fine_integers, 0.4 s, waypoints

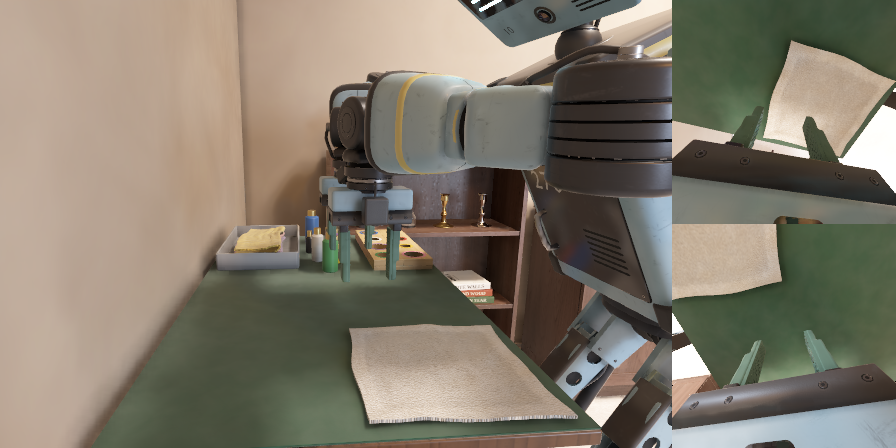R 495 -23 143, 1 0 -100, 100 5 1, 55. L 490 153 145, 0 0 -100, -100 -6 0, 56. Base. Camera 585 731 338, -8 -98 -21, -100 8 0
49530,-2344,14297,21570,22747,14,5545,48999,15253,14466,22869,-21518,-16,5578,0,0,0

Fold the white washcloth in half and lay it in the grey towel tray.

38909,7334,7172,22200,22213,-59,5545,39710,25358,7298,22296,-22130,-16,5578,0,0,0
